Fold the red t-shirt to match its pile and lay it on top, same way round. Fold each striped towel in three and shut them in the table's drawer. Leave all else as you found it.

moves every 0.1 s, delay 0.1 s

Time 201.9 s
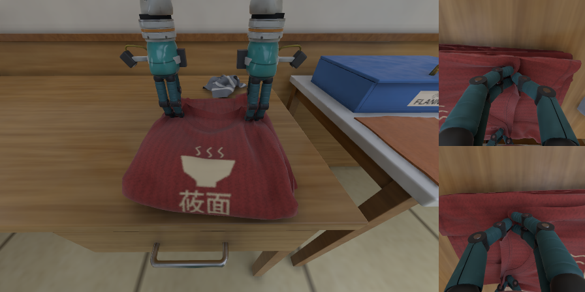C543 R522546330501600500500500400000t500493647i512507648m488505647e577470285 L472546334500600501500499600000t500507647i512495647m488496648e417473285 E500542

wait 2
R500501500500500501500 L500501500
hold
R500501500 L500501499499500500500
hold
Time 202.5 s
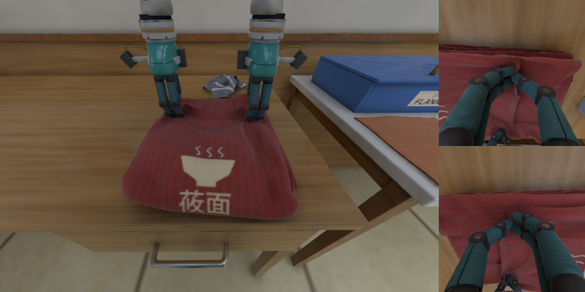C543 R522546330500600500500500400000t500494646i512507648m488504647e577470284 L472546334500600501500499600000t500507646i512495647m488496648e417473285 E500542

R500502500
hold
hold
hold
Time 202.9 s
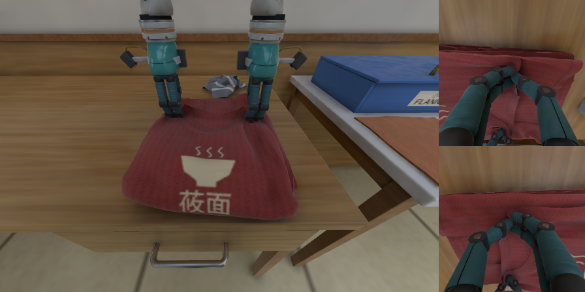C543 R522547330500600500500500400000t500494646i512507648m488504647e577470284 L472546334500600500500500600000t500507646i512495647m488496648e417473285 E500542

hold
R500502500 L500501500
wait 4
R500497500 L500497500
R500493501 L500493501
R500489503 L500489503
R501487505 L500487504
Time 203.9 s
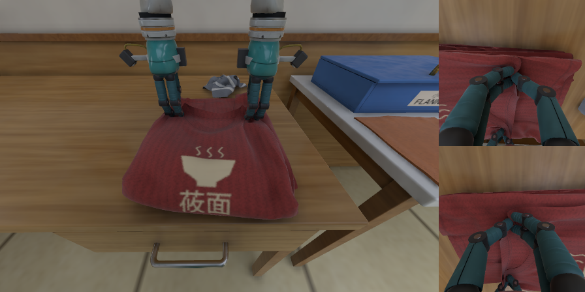C543 R522546330500600500500500400000t500494646i512507648m488504647e577470284 L472545334500600500500500600000t500507646i512495647m488496648e417473285 E500542

R501487507 L499488505
R501489508 L499489507
R500491510501500500500 L499491509501500500500
R500493512502500500500 L499493511503500500500
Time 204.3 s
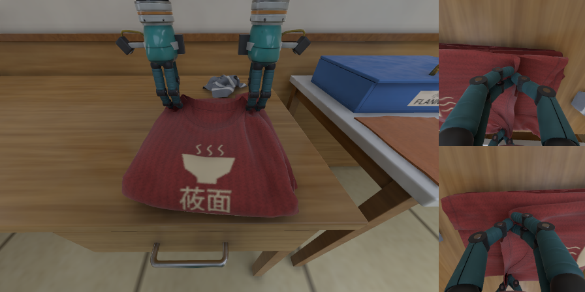C543 R522540333500600500500500400000t500494646i512507648m488504647e576467285 L472540336500600500500500600000t500507646i512496647m488497647e418470285 E500542

R500495514503500500500 L499495513503500500500
R501496516503500500500 L498496514503500500500
R501497516503500500500 L498497514503500500500
R500498515 L498498514
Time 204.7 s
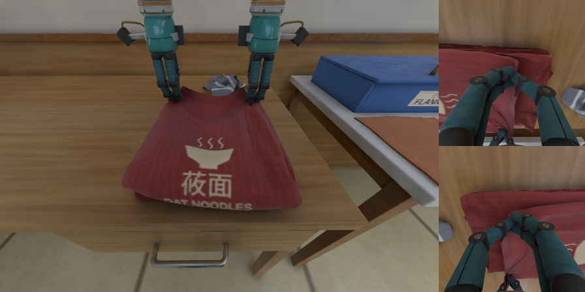C543 R522538339500600504500504400000t500494646i512507648m488504647e574466285 L471537341500600503500496600000t500507646i512496647m488497647e420469286 E500542

R500499513502500500500 L499499512502500500500
R500499511502500500500 L499499510
R500499506
R500500502
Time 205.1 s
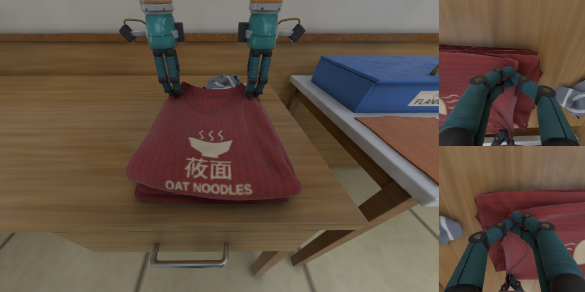C543 R523537345500600506500506400000t500494646i512507648m488504647e571466286 L470536347500600506500494600000t500506646i512496647m488497647e422469286 E500542

L500501500
hold
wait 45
R500500501 L500500501
R500500505501500500500 L500500505501500500500
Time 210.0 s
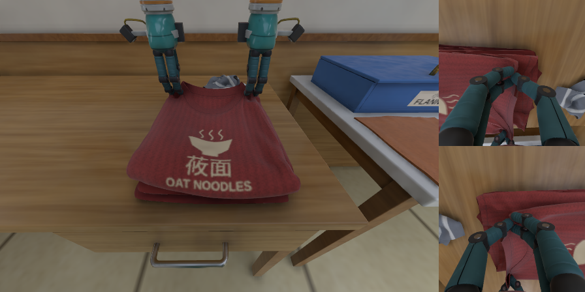C543 R523537345500600507500507400000t500494646i512507648m488504647e571467286 L470536347500600506500494600000t500506646i512496647m488497647e423469287 E500542

R500500510502500500500 L501500509503500500500
R501501515503500500500 L501502513503500500500
R501502517504500500500 L501503515504500501500
R501504517504500500500 L501504516505500501500
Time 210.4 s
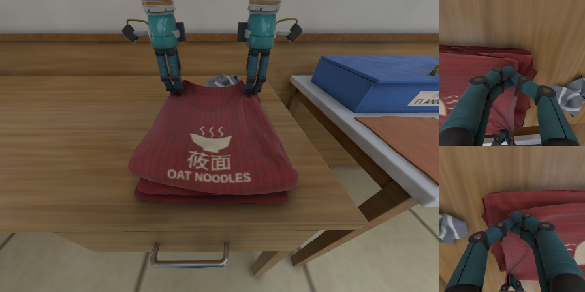C543 R523537349500600509500509400000t500494646i512507648m488504647e568467286 L471537351500600509500491600000t500506646i512496647m488497647e425469287 E500542

R501505517505500500500 L501505515505500500500
R502507516505500500500 L501508513504500500500
R501509513504500500500i500476487 L501510512503500500500
R501512510503500500500 L501512510503500500500
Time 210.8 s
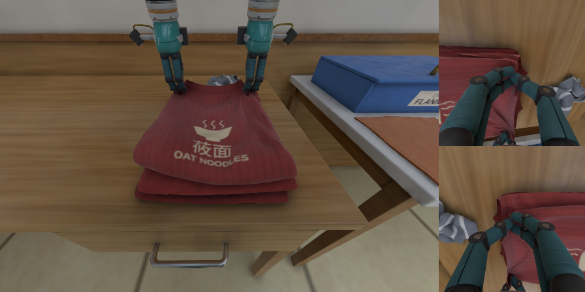C543 R524539356500599515500515401000t500494646i512506648m488504647e565469287 L471539357500599515500485599000t500506646i512496647m488497647e429471287 E500542

R501514508 L501513508503500500500
R501514506502500500500 L501513505
R501511505 L500511504501500500500
L500507502501500500500
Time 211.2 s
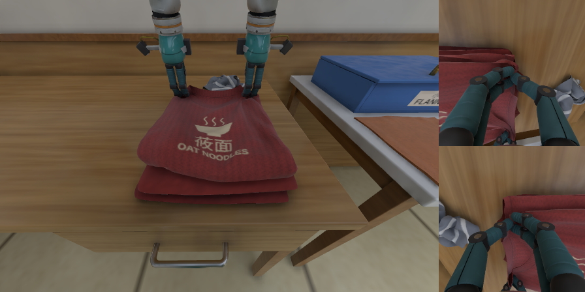C543 R524545360500598518500518402000t500494646i512507648m488504647e562472286 L472544361500598519500481598000t500506646i512496647m488497647e432474287 E500542

R500503501
hold
hold
hold
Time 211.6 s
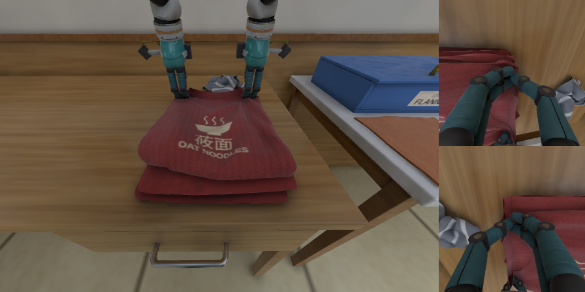C543 R524546360500598519500519402000t500494646i512507648m488504647e561473286 L472546361500598520500480598000t500506646i512496647m488497647e433475287 E500542

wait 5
Lt500473483i500522488m500523487
R500501501t500520488i500484491m500486492 L500500501t500481488i500514492m500514491
R500500502t500501496i500500497m500502497 L500499502t500499496i500498498m500497497
R500500503t500488499i500511499m500513499 L500499503t500512499i500487499m500486499
R500500503t500485500i500513500m500515500 L500499503t500514501i500485501m500484500
R500500503t500484501i500513500m500516501 L500500502t500515502i500485501m500484501
